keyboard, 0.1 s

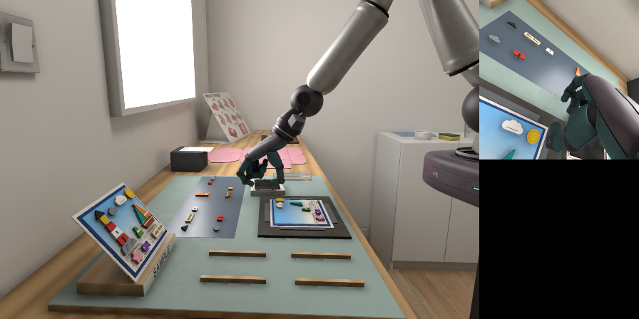R 52 248 795, 4 100 -1, -99 4 14, 23, tips 16 21 107, 16 73 108, 6 43 74, -10 40 66, -21 39 60. Base. Camera 1123, 0 22 98, 100 2 0

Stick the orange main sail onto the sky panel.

> a21 f1 w10 j1
